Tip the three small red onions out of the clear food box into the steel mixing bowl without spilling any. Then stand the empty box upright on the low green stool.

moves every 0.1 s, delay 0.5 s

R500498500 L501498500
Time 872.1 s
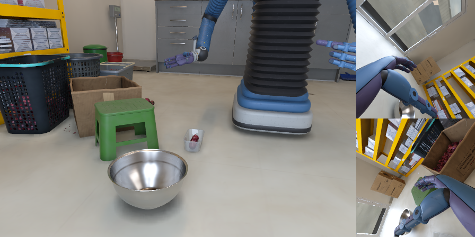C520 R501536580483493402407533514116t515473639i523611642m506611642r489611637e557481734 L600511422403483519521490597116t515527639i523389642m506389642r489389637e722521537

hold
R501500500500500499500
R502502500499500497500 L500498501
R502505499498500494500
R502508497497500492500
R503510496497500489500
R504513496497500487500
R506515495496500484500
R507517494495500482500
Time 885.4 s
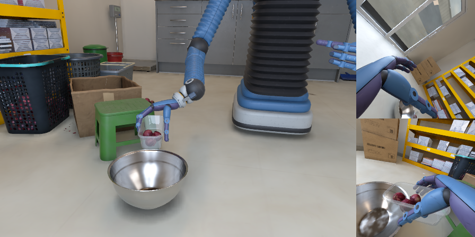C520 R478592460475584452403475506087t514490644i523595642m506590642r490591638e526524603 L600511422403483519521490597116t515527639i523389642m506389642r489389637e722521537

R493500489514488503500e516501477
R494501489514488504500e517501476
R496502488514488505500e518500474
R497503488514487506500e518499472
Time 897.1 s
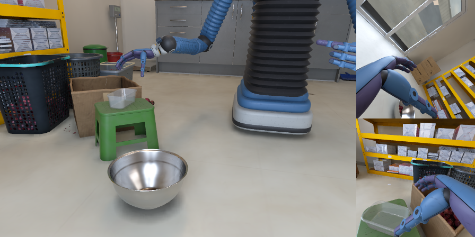C520 R443549551459573445410476536116t515473639i523611642m506611642r489611638e544522681 L600511422403483519521490597116t515527639i523389642m506389642r489389637e722521537

hold
hold
hold
hold
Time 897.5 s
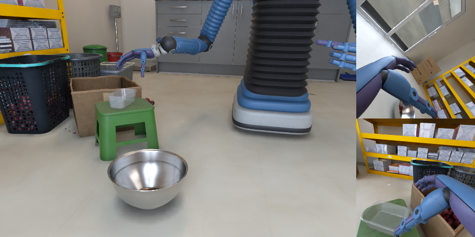C520 R443549552458573445410476536116t515473639i523611642m506611642r489611638e544522681 L599511422403483519521490597116t515527639i523389642m506389642r489389637e722521537

hold
hold
hold
hold
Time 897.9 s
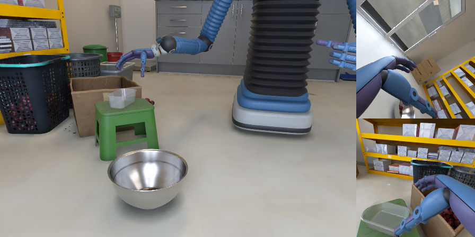C520 R443549552458573445410476536116t515473639i523611642m506611642r489611638e544522681 L600511422403483519521490597116t515527639i523389642m506389642r489389637e722521537

done
